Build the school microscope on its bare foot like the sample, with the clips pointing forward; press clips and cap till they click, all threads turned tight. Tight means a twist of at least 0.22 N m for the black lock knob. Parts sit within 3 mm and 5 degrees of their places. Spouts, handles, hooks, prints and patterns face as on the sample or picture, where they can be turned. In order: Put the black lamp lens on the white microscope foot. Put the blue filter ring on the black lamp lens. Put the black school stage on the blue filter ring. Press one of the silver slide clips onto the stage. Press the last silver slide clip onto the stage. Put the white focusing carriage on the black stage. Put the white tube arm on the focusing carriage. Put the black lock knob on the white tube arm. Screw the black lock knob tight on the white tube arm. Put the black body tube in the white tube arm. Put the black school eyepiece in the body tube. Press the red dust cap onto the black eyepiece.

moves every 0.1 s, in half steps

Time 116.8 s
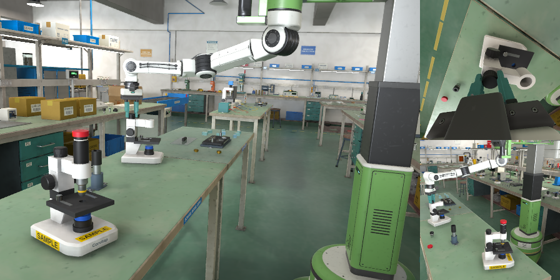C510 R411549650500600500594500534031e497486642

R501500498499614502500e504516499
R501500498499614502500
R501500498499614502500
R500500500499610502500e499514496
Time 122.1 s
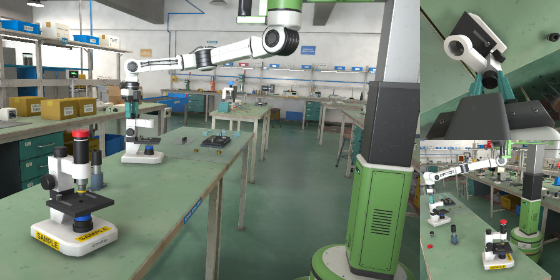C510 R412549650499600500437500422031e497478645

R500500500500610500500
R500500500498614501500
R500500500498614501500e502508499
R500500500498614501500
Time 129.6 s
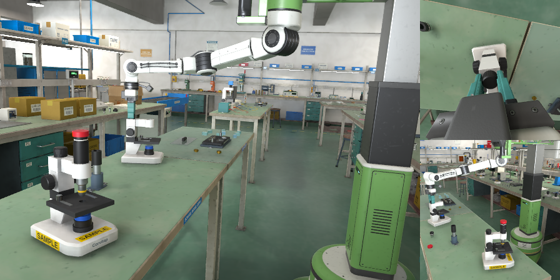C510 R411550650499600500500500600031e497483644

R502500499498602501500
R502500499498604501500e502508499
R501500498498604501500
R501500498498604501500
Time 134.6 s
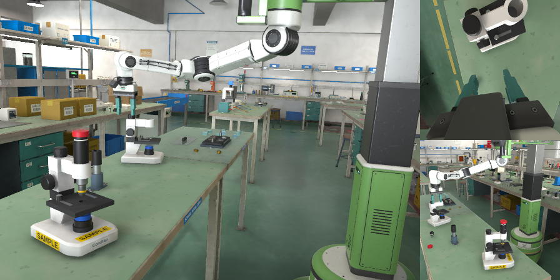C510 R411543623501600510599500489055e495489637

R500502429508462500500e488502481
R500502429508462500500e487500479
R500502429506462500500
R498502430506462500500
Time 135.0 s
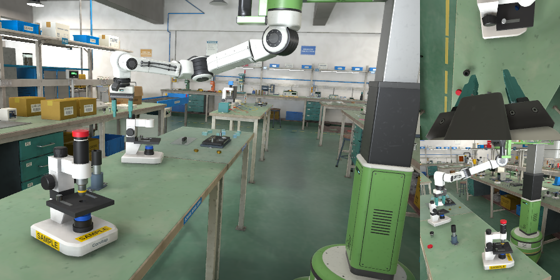C510 R411544608497599515599500517055e492490632

R497504428507462502500
R498504430507462502500
R500506429507462502500e487496477
R497506428507462504500
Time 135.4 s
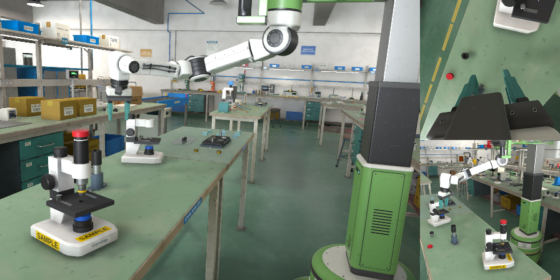C510 R410545593491598519590500544055e490490627

R497506428506462505500
R497508428506462505500
R498510430506462505500
R497512428506462505500e489498472
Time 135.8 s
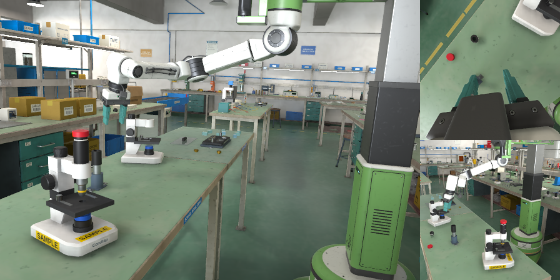C510 R410547578483597520575500567055e487490621

R497514428506462505500e487494470
R498516430504462505500
R498518430504462505500
R496522430504462507500
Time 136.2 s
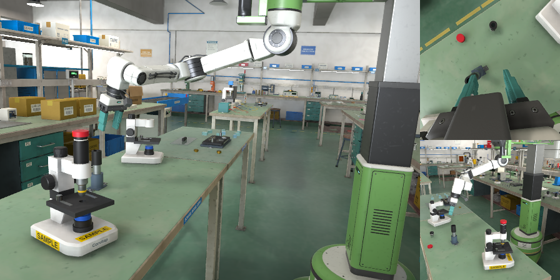C510 R409550563474595517553500585055e485490615

R496526430504462507500
R498534436502462508500e496508474
R497536442502464508500e498508478
R499534454502472506500e501512481
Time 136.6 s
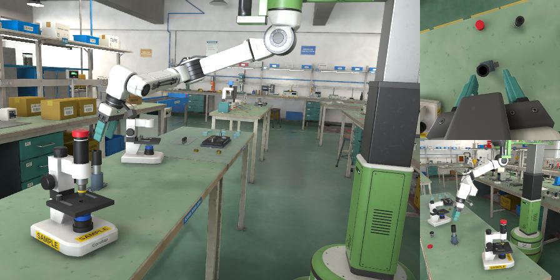C510 R408558550465593511529499596055e484492609

R499528469501480504500e502512487
R499514484499488502500
hold
hold
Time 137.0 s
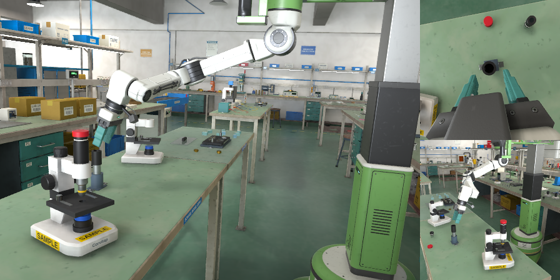C510 R408560547463593508522500598055e484494607

R492518500
R484536501
R480548502
R480548504500500500460
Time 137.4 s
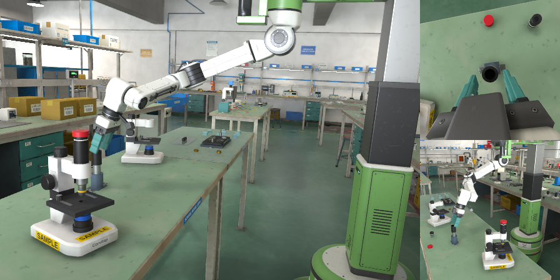C510 R405568547464593508522500598055e485497603

R485542505500500500460
R489534503500500500460
R492518502
R496506501501500502460e497496497
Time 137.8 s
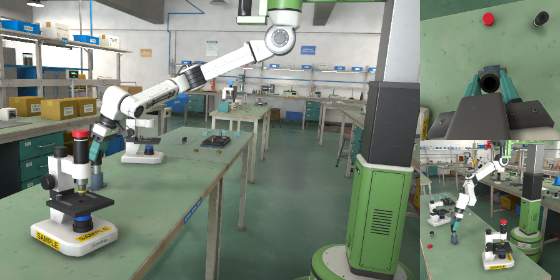C510 R402574548464593508522500598037e485499599

R500500500501500502460
R500498500500500500500
R500498500
hold
hold
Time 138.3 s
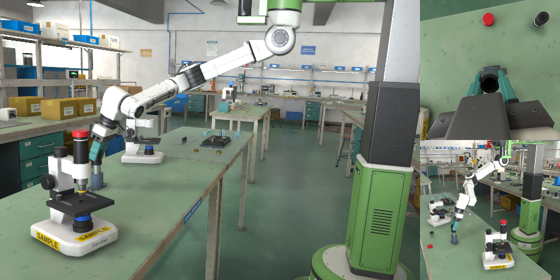C510 R402574548463593508522500598035e485499599

R500474500
R500448500
R500428500
R501422502e488464522
